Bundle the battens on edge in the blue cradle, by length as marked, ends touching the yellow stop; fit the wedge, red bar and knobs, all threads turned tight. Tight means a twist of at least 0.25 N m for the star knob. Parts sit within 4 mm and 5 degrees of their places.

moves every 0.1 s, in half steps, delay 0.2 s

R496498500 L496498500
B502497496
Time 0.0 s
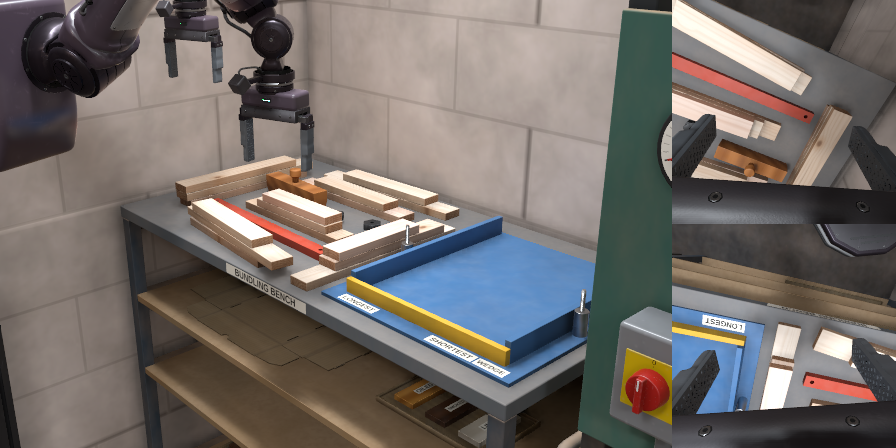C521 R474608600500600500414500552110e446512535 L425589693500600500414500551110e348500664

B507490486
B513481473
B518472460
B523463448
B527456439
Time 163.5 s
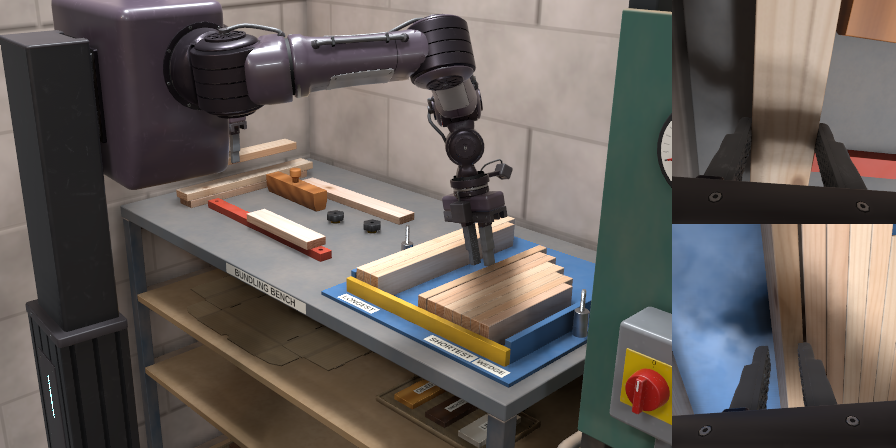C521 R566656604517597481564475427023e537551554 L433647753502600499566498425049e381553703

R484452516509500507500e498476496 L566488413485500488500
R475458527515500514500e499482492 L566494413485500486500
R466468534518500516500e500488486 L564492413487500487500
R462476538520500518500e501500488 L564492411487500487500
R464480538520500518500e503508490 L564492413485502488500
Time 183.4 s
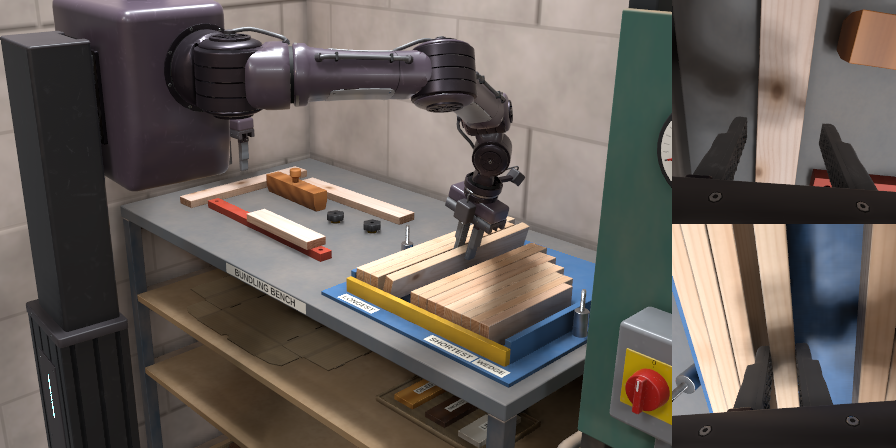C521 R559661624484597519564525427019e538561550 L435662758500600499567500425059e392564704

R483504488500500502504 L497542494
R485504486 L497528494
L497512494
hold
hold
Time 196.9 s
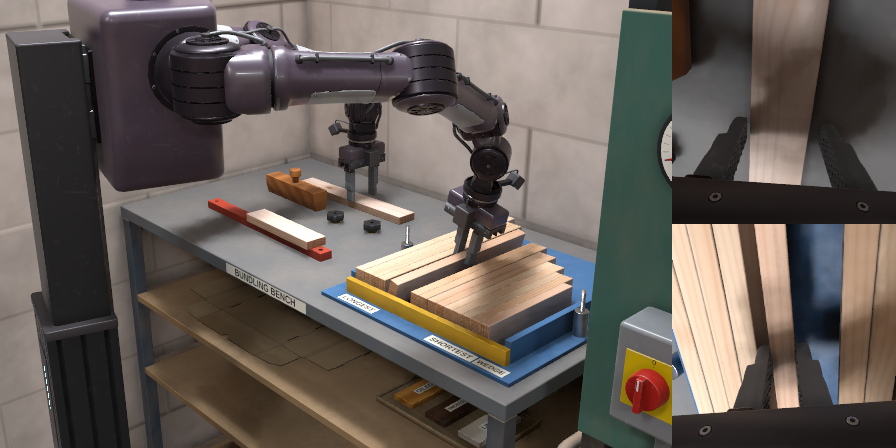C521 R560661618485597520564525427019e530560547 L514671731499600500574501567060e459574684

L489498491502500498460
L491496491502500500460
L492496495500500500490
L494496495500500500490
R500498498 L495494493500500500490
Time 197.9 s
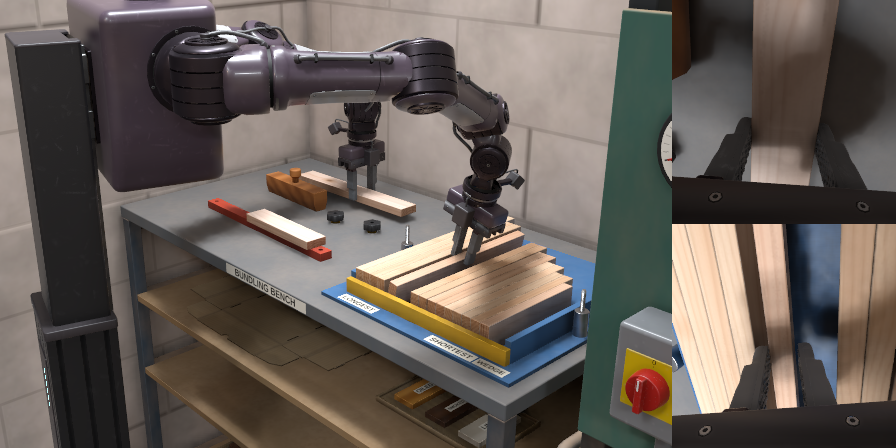C521 R559659617483597519564525427023e530559547 L514664730500600500575500567049e455568689

R498460496 L492404479502508498500
R494456499502500500500 L496432461505520492500
R492454503502500502500 L498460443510532487500
R485458510504500504500 L499478434510538483500
R476460519509500507500 L500486428508540483500
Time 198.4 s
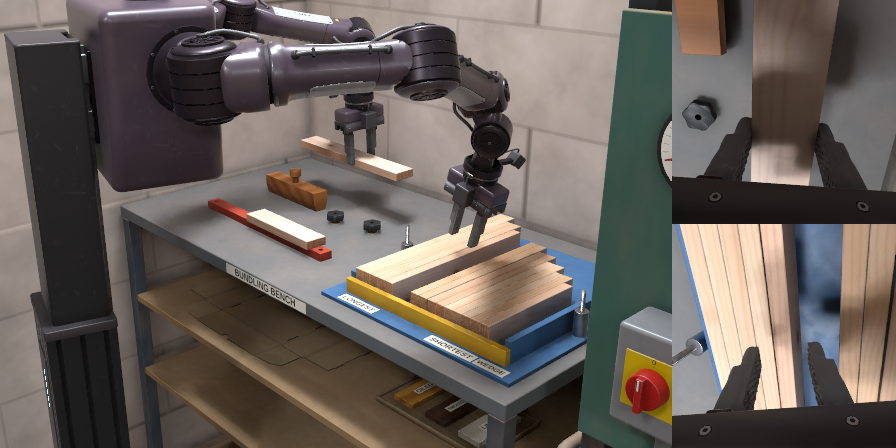C521 R558648618483597520564526427043e530554544 L513643723507600505584492554049e439554700

R469466525511500509500 L503492422506542481500
R467470528513500510500 L503492422506544479500e452512517
R462474532513500511500 L501490422504544478500e456514513
R460476534513500511500 L501490422502542478500
R458476536515500512500 L501490422500542478500
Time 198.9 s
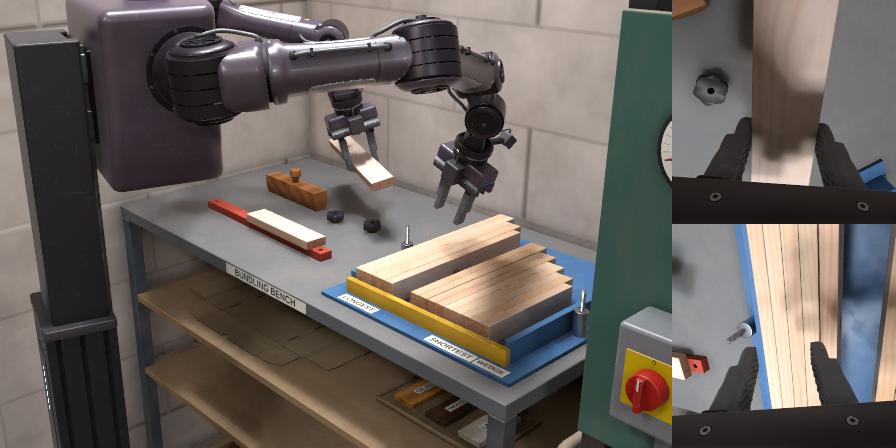C521 R550639626475592529561539431043e530552542 L514641703528596504595472516049e423555706

R460478534515500512500 L501490422500542480500
R462478532513500511500 L501490420498544480500
R464476532513500511500 L501490418496544479500
R462476534515500512500 L499490419494542479500
R460476534515500512500 L499488417492542479500
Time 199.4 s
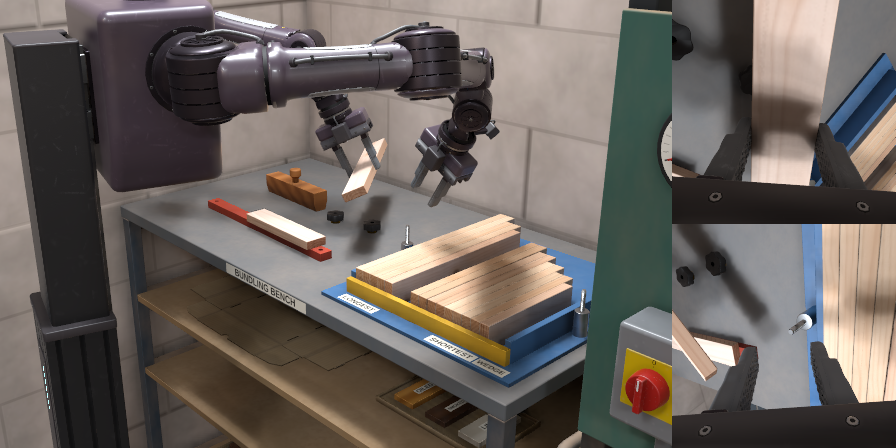C521 R539633636465585540556553436043e531555541 L515639681545589488586454478049e414557707

R460476532515500512500 L497490417490542481500
R460478532515500512500 L497490417488542481500e502506500
R464484532513500511500 L495490421488540483500e506504499
R466492530509500509500 L496488425488538485500e512506497
R471502527507500507500 L495492439489532489500e518506498
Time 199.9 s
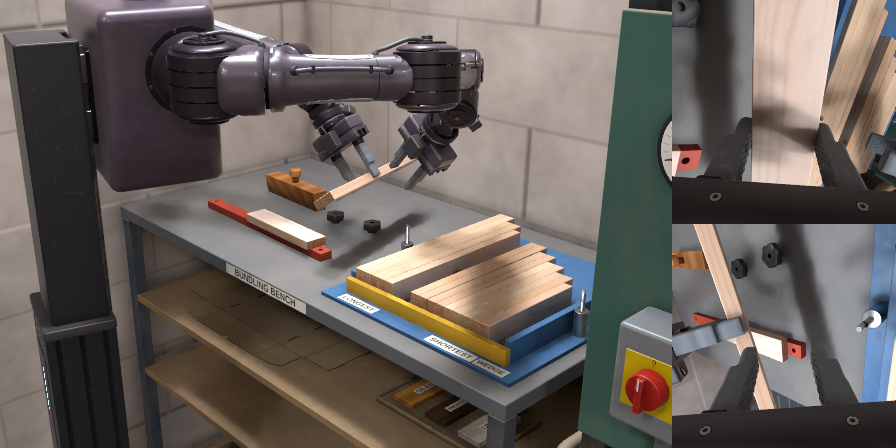C521 R529628646456574551549567444043e531560540 L515637659550577461561436453049e411560707

R475512521 L495494457493522491500
R480516518 L497494475494512495500
R482516514502500500500 L497496490
R487514509
R491510505
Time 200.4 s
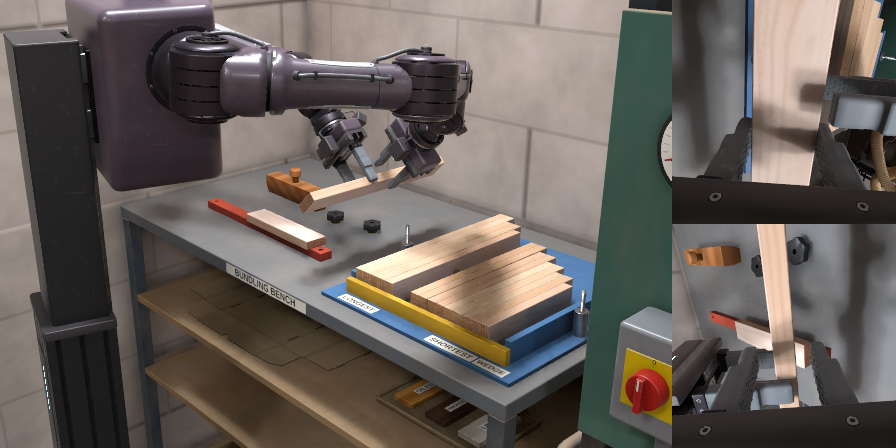C521 R523631653453571553547571447043e530564544 L514636649546570446547429447049e413561707

R494506501
hold
hold
hold
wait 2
L500498496
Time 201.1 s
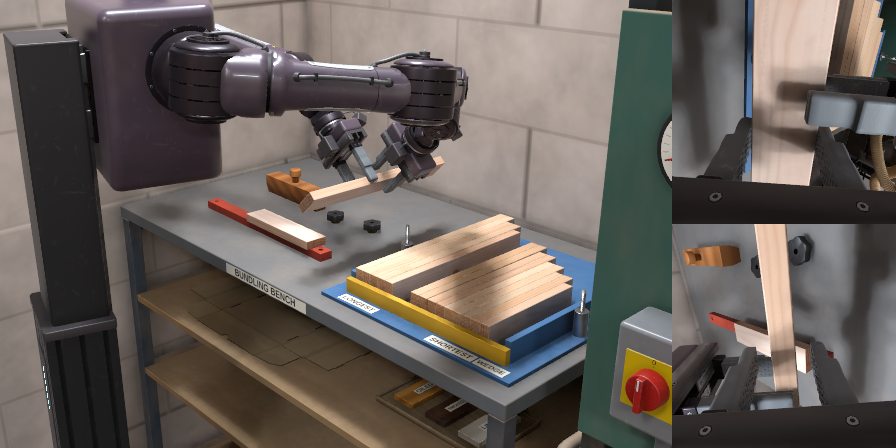C521 R522633654453571553547571447043e530565545 L514636649547571447547429447049e413561707

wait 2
R498498498500500500460
R498498498500500500460
R498498496500500500460
hold
R498498496500500500461
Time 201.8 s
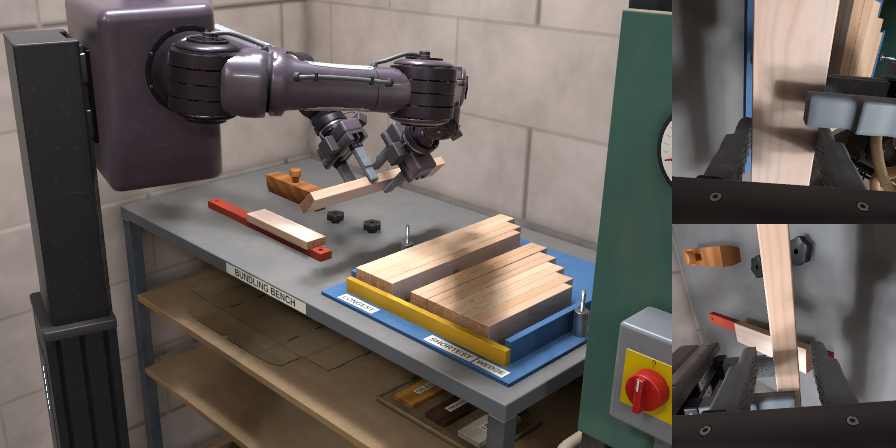C521 R522633654453571553547571447039e530565545 L515636649547571447547429447049e413561707

hold
L498498496500500498523
hold
hold
hold
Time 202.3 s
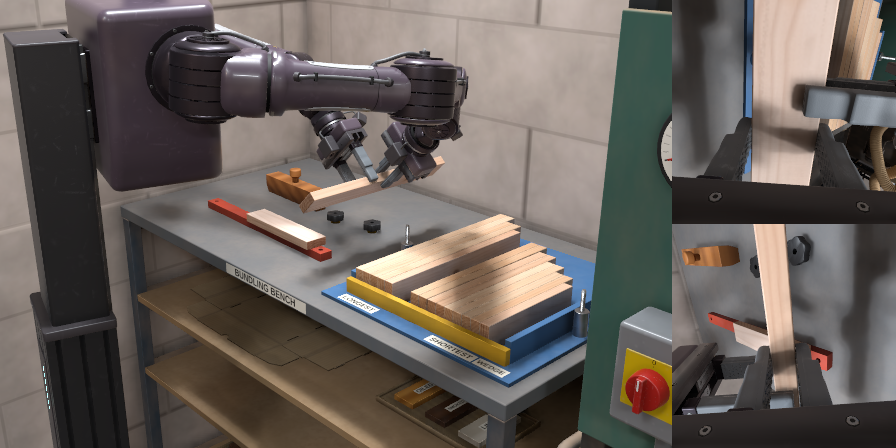C521 R522633654454571553547570447018e530565545 L515636649547570447547429448049e413561707

hold
hold
hold
L491488507
L482472518
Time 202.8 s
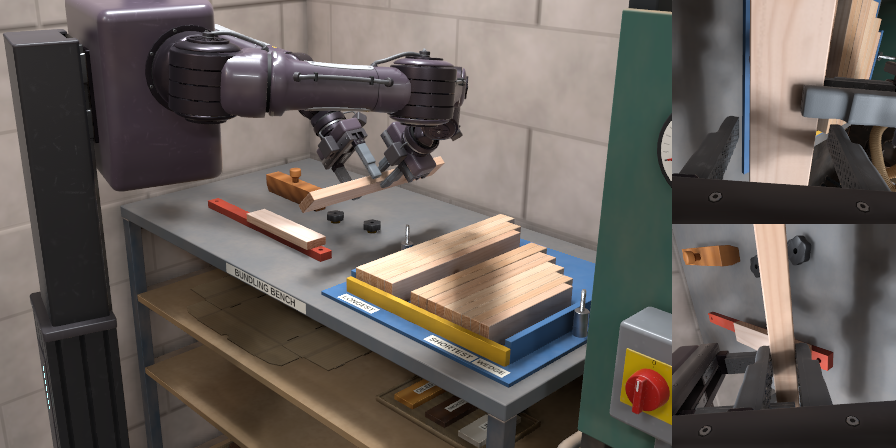C521 R522633654453571553547571447018e530565545 L515636649547570446546429447072e413561707

R510500487496500496500 L473464529504492504500
R527502471489500489500 L468468535509480509500
R550508451480500482500 L475484529513468511500
R568514435474500477500 L484506518512460515487
R577518426471500475500 L490518513512458519500
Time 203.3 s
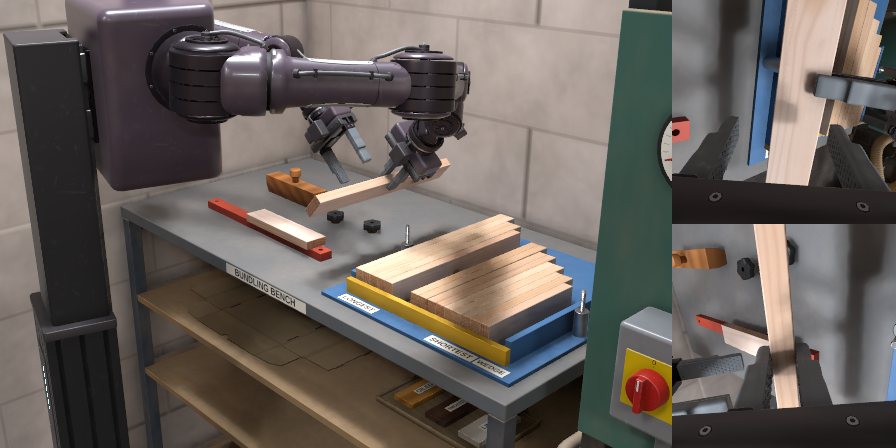C521 R528634648459579546552562441018e530561545 L508629657550576458558434451072e403558707

R581522423467500472500 L492520513512456519500
R583526421467500472500e490460531 L490520513512456521500
R579526422467500472500 L487520513510456521500
R577526426469500472500 L485518510508456521500e557488494
R572526430471500473500 L483518508506456523500e565488493
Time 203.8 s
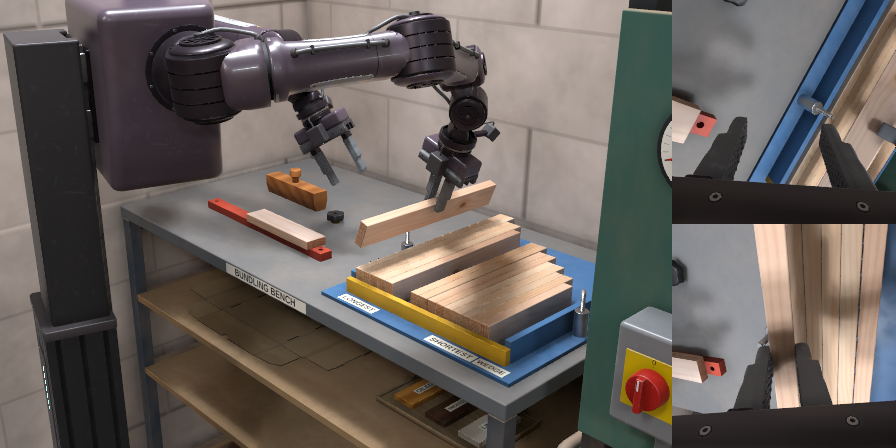C521 R551641628482596520564526428018e529550550 L506635661546588487584452476059e411557707

R557520442476500477500 L485518508504456523500e566490489
R541514458482500484500 L485520508499454524500
R521510476 L485518508497454524500
R505502491496500498500 L483516506498456522500
L481518506496456522500
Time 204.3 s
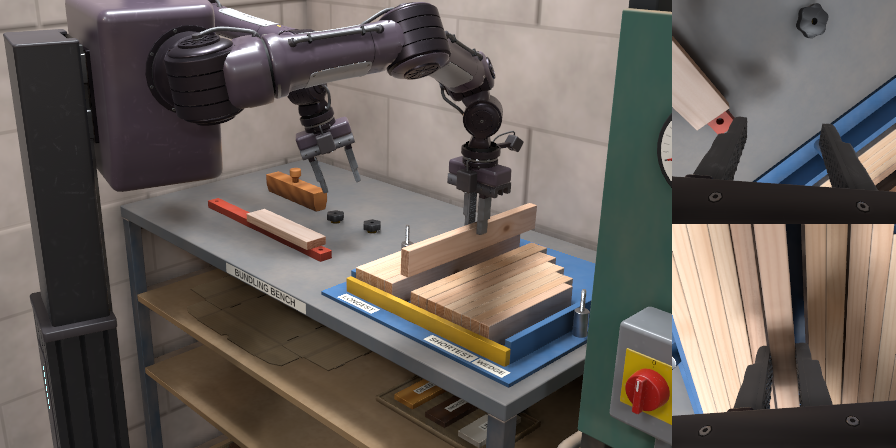C521 R565646615500600501566501425018e527549556 L502640664527596504595473515059e426555705

L481516504493456523500e542496485
L483516504492458521500e536484486
L486514502490458519500e532478485
L488512501492466515500e523476489
L492508501493478509500e517480490
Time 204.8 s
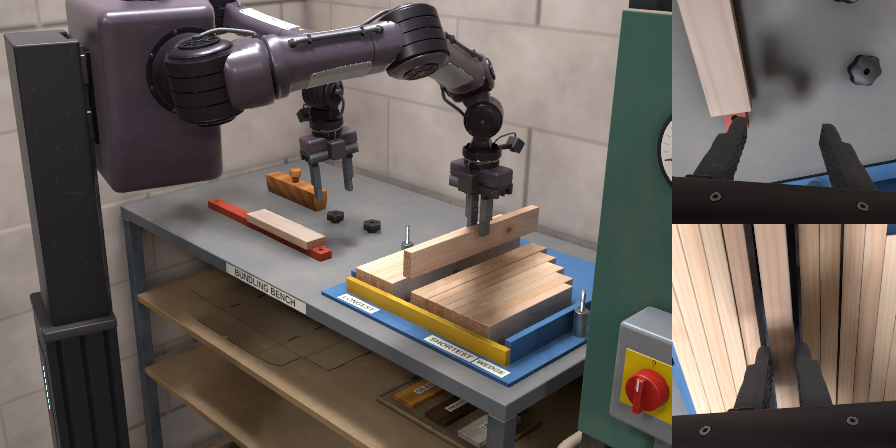C521 R565646615500600500566500425018e527549556 L497645666505600503584494554059e435552701

L494502499495488506500e509486495
hold
hold
hold
R496514498 L480504502
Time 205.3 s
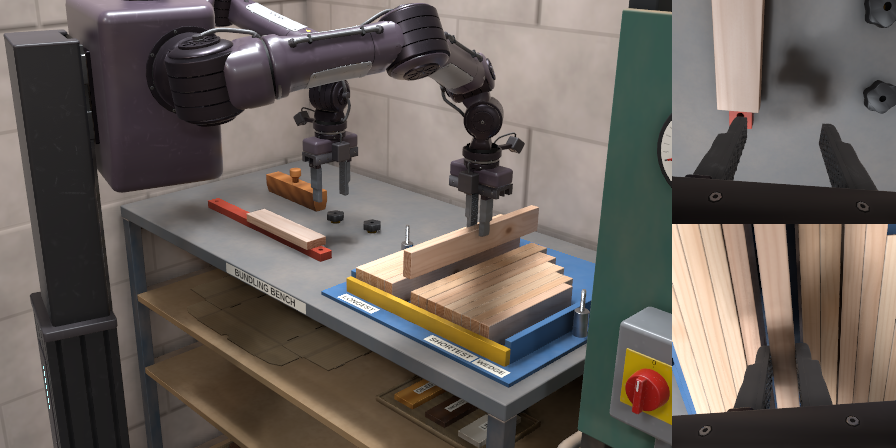C521 R565647615500600500566500425018e527549556 L496646666500600500577500563059e437549700

R494532497 L457510507
R492546497 L434516511
R492552499 L420522513
R492544499 L424538512500498500500
R494530497502500498500 L441554509
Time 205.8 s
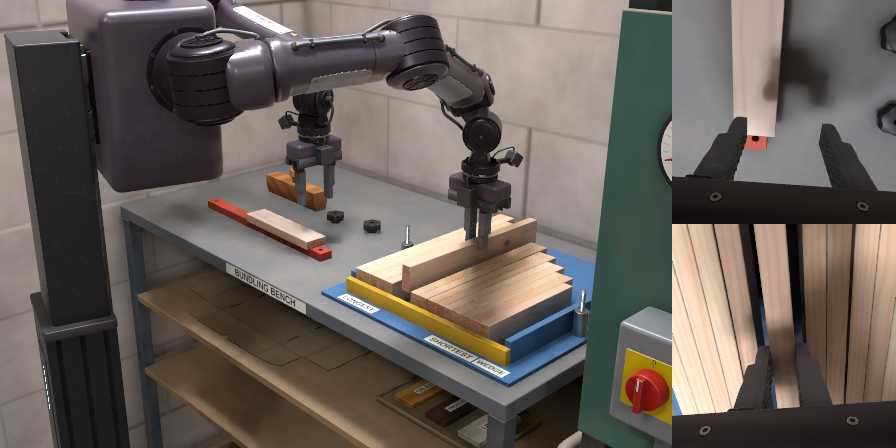C521 R564657615500600500566500425018e527555558 L483650669500600500578500563059e426551705

R493518493 L467562504
R491506487 L490562499e516524498
R487502487 L500548496e525514495
R488502485500502500510 L500532498
R485502486498500502504 L498514498502500498500
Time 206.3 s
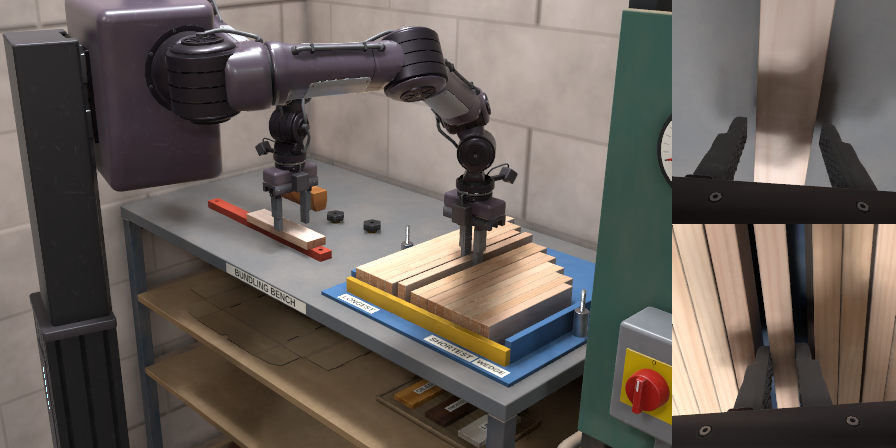C521 R563661615501600501566500425018e527557556 L475666670499600500577501564059e423558706

hold
hold
L498496498500500500460
R498500496 L500498500500500500460
L502500500500500500460
